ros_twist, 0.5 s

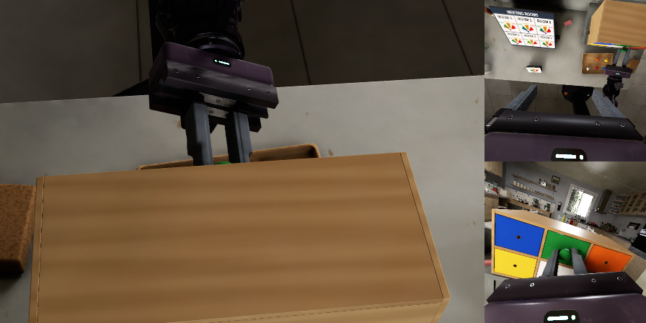R 597 -20 211, 100 0 0, 0 -92 39, 24. L 499 247 483, 0 0 -100, 0 -100 0, 110. Camera 1000 -68 754, -60 10 -79, 11 99 4

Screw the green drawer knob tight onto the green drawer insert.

right_twist: {linear: {x: 0.000, y: 0.000, z: 0.000}, angular: {x: -0.24, y: 0.00, z: 0.00}}
right_gripper: {position: 0.039}
left_twist: {linear: {x: 0.001, y: 0.000, z: 0.000}, angular: {x: 0.00, y: 0.00, z: 0.00}}
left_gripper: {position: 0.110}
